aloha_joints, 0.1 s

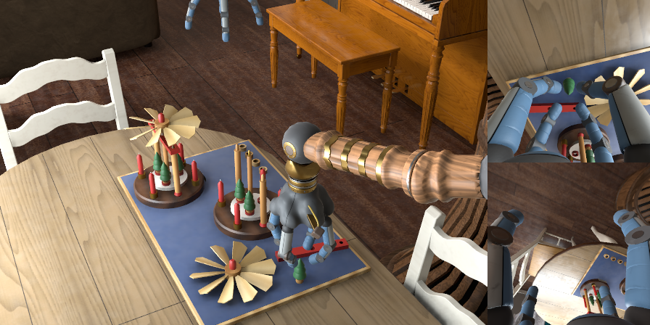R joints 67 84 -82 94 85 -98 -64, 684 -492 310, 0 0 -100, 0 100 0, 195, tips 0 -110 179, 109 0 179, 0 109 179, -109 0 179. L joints 68 80 -109 116 72 -77 -74, 564 337 103, 0 0 -100, 60 80 0, 44, tips 0 32 179, 31 0 179, 1 -32 179, -32 0 178. Torso joints 341. Camera 734 1381 1055, -4 -83 -56, -100 7 -3
[1.179, 1.402, -1.905, 2.031, 1.263, -1.348, -1.298, 0.23, 0.000, 0.032, 0.179, 0.031, 0.000, 0.179, 0.001, -0.032, 0.179, -0.032, 0.000, 0.178, 1.164, 1.471, -1.427, 1.632, 1.477, -1.718, -1.117, 1.00, 0.000, -0.110, 0.179, 0.109, 0.000, 0.179, 0.000, 0.109, 0.179, -0.109, 0.000, 0.179, 0.341]

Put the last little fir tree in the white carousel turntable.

[1.169, 1.388, -1.939, 2.007, 1.239, -1.318, -1.298, 0.18, 0.000, 0.028, 0.179, 0.026, 0.000, 0.179, 0.000, -0.027, 0.179, -0.028, 0.000, 0.178, 1.164, 1.470, -1.427, 1.632, 1.477, -1.718, -1.118, 1.00, 0.000, -0.110, 0.179, 0.109, 0.000, 0.179, 0.000, 0.109, 0.179, -0.109, 0.000, 0.179, 0.342]
